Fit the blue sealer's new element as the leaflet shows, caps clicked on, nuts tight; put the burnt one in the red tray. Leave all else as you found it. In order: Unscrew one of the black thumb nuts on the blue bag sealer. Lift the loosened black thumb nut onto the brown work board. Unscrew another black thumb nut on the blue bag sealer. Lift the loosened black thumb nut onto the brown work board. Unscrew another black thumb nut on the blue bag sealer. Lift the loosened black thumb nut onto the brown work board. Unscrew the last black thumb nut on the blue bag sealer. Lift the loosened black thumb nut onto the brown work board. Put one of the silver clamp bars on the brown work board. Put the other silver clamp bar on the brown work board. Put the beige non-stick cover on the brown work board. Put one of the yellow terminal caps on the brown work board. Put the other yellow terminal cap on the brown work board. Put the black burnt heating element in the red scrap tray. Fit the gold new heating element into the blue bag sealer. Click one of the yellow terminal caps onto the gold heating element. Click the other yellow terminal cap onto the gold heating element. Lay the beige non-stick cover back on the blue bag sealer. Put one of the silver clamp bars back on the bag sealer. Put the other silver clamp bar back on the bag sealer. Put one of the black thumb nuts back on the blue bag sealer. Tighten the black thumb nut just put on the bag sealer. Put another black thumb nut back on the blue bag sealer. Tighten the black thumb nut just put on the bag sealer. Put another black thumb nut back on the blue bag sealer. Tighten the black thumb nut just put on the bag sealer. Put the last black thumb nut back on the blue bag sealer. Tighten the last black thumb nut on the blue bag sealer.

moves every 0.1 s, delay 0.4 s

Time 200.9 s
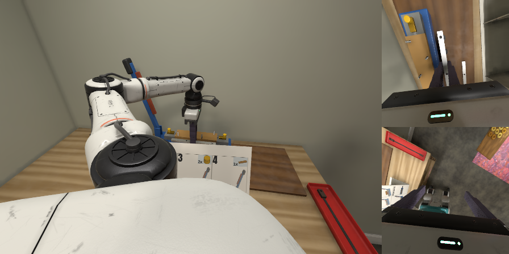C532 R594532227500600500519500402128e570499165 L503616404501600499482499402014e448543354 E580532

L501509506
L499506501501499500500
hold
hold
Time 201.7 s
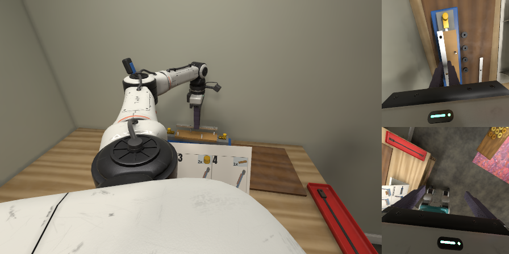C532 R594532227500600500519500402128e570499165 L507612424500600500483500401014e466544361 E580532

L501503500
L500504500
L500504500
L500505500
L500505500
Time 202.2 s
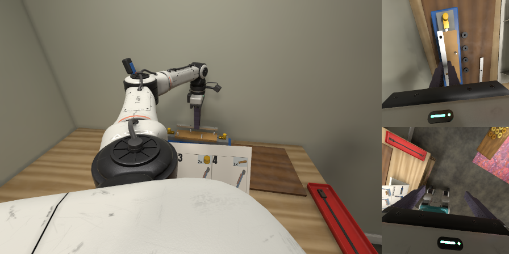C532 R594532227500600500519500402128e570499165 L507613425500600500482500402014e466544361 E580532

L500505500
L500504500
L500504500
L500504500
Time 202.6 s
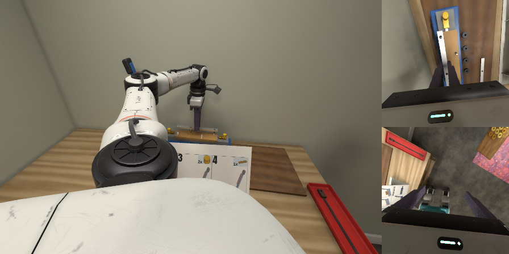C532 R594532227500600500519500402128e570499165 L507615424500600500482500402014e466544361 E580532

L500505500
L500505500
L500504500
L500503500
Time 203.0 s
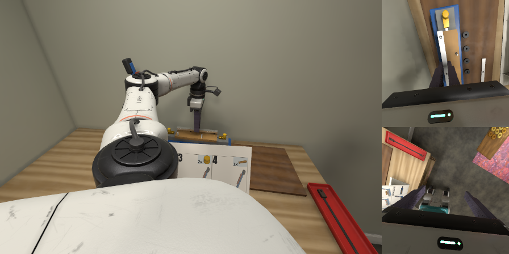C532 R594532227500600500519500402128e570499165 L507617425500600500482500402014e467544361 E580532

hold
hold
hold
L500500500500500500516
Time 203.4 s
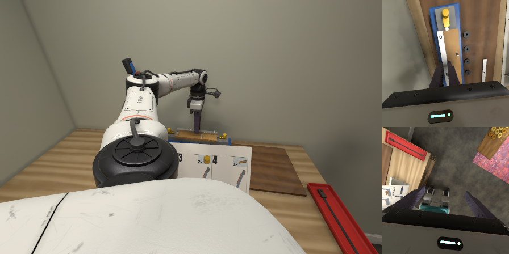C532 R594532227500600500519500402128e570499165 L507619425500600500482500402014e467544362 E580532

hold
hold
hold
hold
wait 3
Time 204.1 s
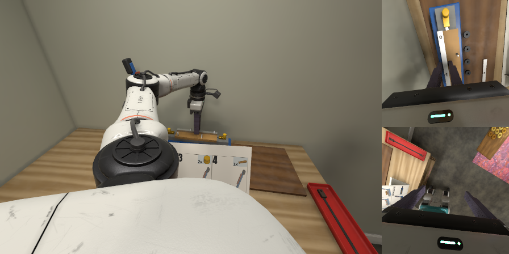C532 R594532227500600500519500402128e570499165 L507619425500600500482500402030e467544362 E580532

L499490499
L497481495
L492486480
L485498464e456499486
L479508456e451501480
L476514453
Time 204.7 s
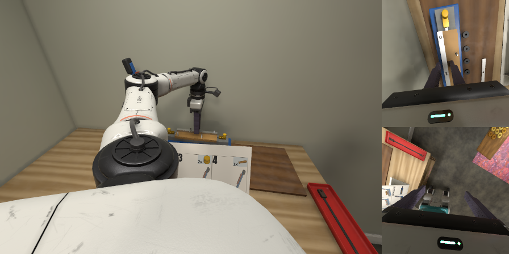C532 R594532227500600500519500402128e570499165 L507616424500600500482500402030e466544361 E580532

L470517456
L464518461
L457518469
L453517476499499500500e466501469
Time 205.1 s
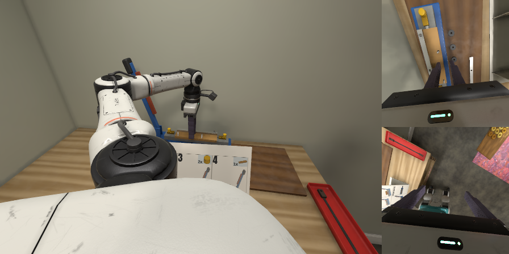C532 R594532227500600500519500402128e571499165 L500616408500600501482501402030e450543355 E580532

L454516481
L459516485
L471516491
L486515495
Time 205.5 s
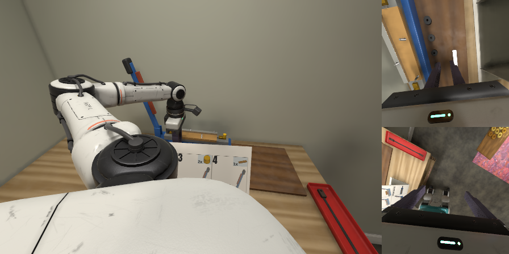C532 R594532227500600500519500402128e570499165 L483624393500600501483501402030e432541343 E580532

L495510498
hold
hold
hold
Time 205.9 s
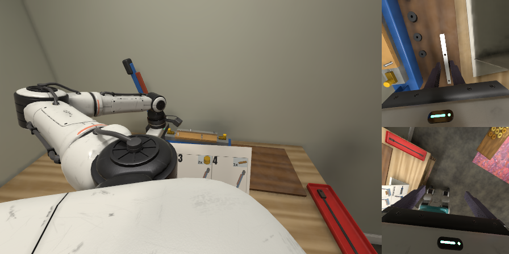C532 R594533227500600500519500402128e571499165 L468631387500600500483500401030e422542332 E580532

hold
L500508501
L500517501
L500520500
L500517500
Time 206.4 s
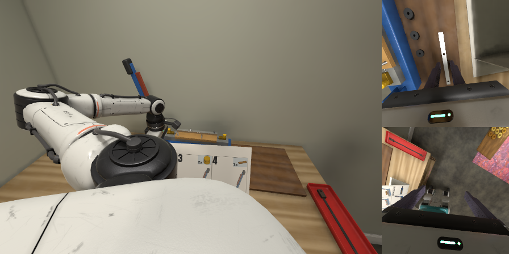C532 R594533227500600500519500402128e571499164 L467633387500600500483500401030e422543331 E580532

L500509500e500506500
hold
L500500500
L500500500500500500470
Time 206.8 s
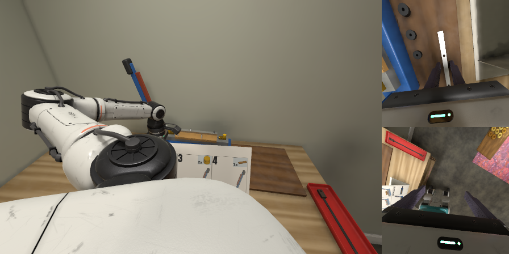C532 R594533227500600500519500402128e571499164 L467640387500600500483500401030e423544333 E580532

hold
hold
hold
hold
hold
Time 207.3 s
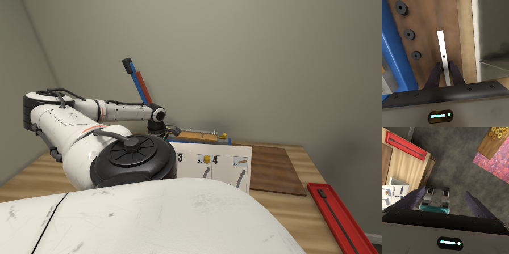C532 R594532227500600500519500402128e570498165 L467641387500600500483500401030e423545333 E580532

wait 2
L501489501
L504477503
L514470510
L526468519
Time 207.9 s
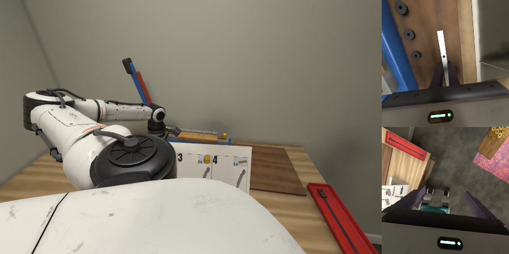C532 R594532227500600500519500402128e570498165 L467641387500600500483500401014e423545333 E580532

L536469525
L540471528e529501529
L541472530
L541472530
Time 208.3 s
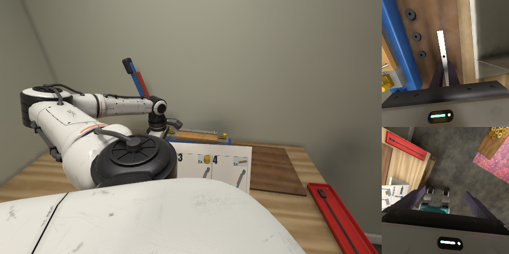C532 R594532227500600500519500402128e571499165 L470632389500600500483500401014e424543334 E580532

L541473528
L538476527
L529487521
L520499514
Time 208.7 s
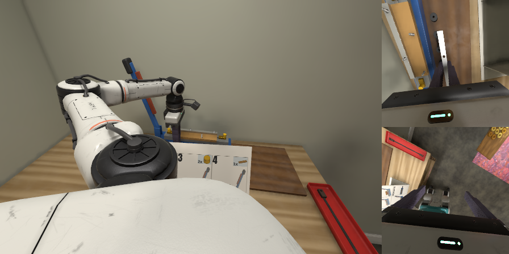C532 R594532227500600500519500402128e570498165 L487619401500600499483499401014e436542347 E580532

L510506508
L502508503
hold
hold
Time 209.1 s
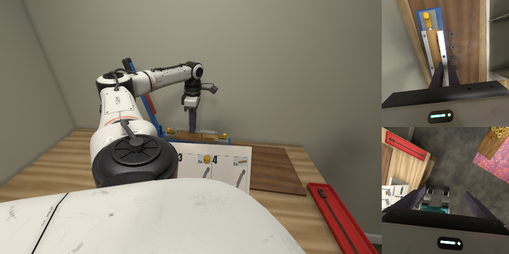C532 R594532227500600500519500402128e570498165 L503609413500600499483499401014e453542357 E580532

L500500499
hold
L500500500
hold
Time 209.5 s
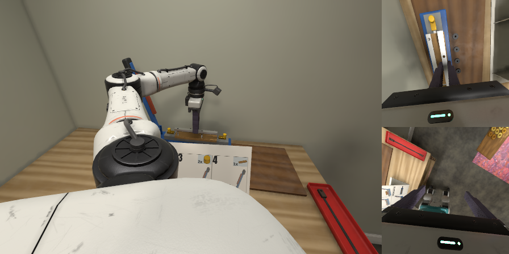C532 R594532227500600500519500402128e570498165 L505612415500600500483500401014e456542358 E580532

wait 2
L500502500
L500503500
L500504500
L500504500
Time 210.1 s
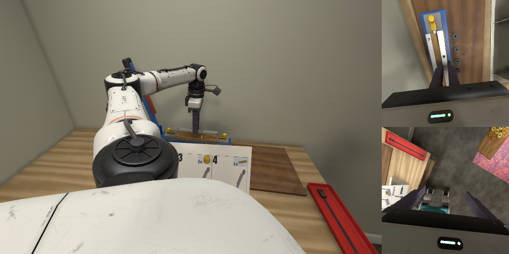C532 R594532227500600500519500402128e570498165 L505612415500600500483500401014e456542358 E580532

L500504500
L500505500
L500505500
L500504500
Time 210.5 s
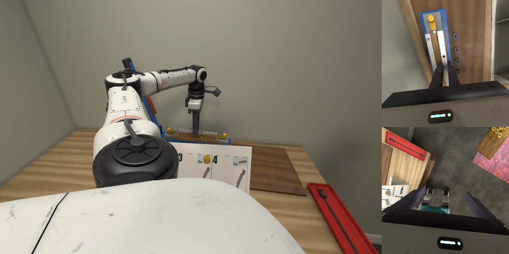C532 R594532227500600500519500402128e570498165 L505614415500600500483500401014e456542358 E580532

L500504500
L500505500
L500505500
L500504500
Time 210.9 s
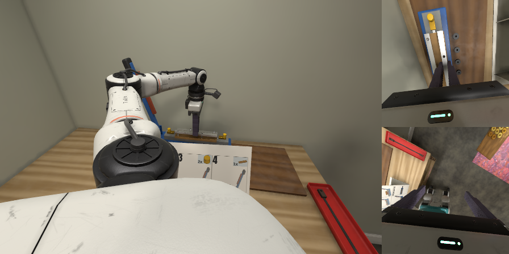C532 R594532227500600500519500402128e570498165 L505616415500600500483500401014e456542358 E580532

L500504500
L500504500
hold
L500501500
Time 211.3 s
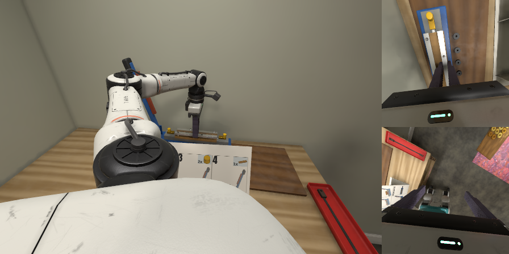C532 R594532227500600500519500402128e570498165 L505618415500600500483500401014e456542358 E580532

L500500500
hold
L500500500500501500516
hold
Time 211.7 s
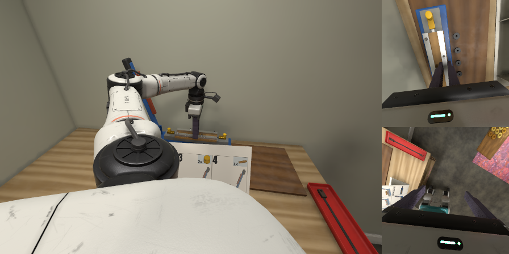C532 R594532227500600500519500402128e570499165 L505619415500600500483500401014e456542358 E580532

L500500500500500500500
hold
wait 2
L500490499500506500500
L501480496500515500510
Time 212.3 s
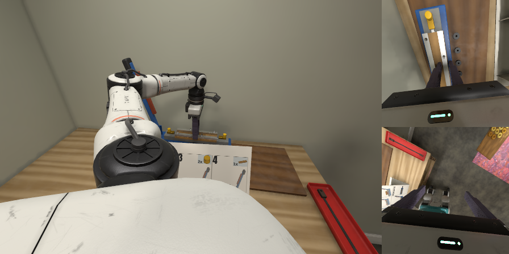C532 R594532227500600500519500402128e570499165 L505619415500600500482500402030e456542358 E580532

L504480483500528500500e489501496
L508488470500541500500e485502494
L508507467500548500500e484502493
L507526471500550500500
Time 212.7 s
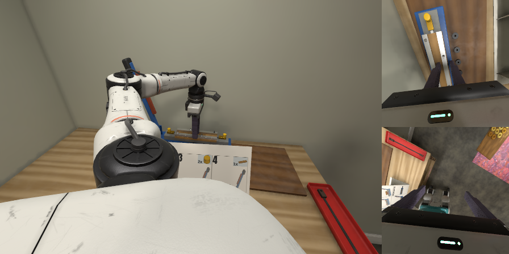C532 R594532227500600500519500402128e570498165 L505616414500600500476500403039e456542358 E580532

L504537483499548500500
L501540494499544500500
L500533499499534500500
L500521500500523500500
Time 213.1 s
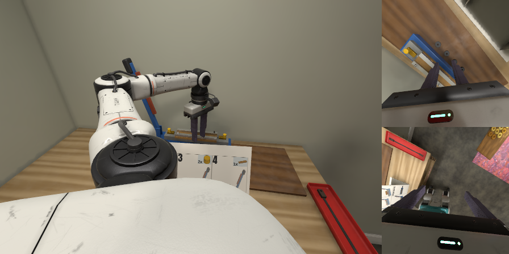C532 R594532227500600500519500402128e570499165 L509615402500600501423501437040e450543356 E580532

L500510500500512500500
hold
hold
hold
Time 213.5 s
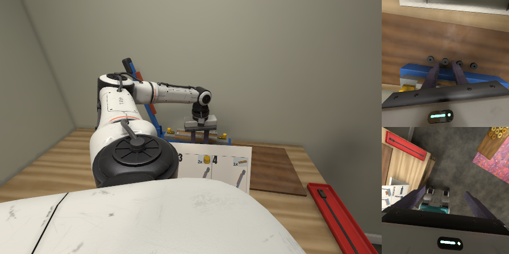C532 R594532227500600500519500402128e570499165 L509631399500600500400500494040e451543356 E580532

hold
L500508500
L500517500
L501519501
L500516501
L500510500
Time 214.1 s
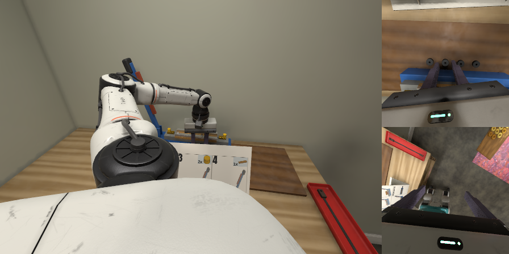C532 R594532227500600500519500402128e570499165 L509632399500600500400500497040e452543356 E580532

hold
hold
L500499500500500500473
hold
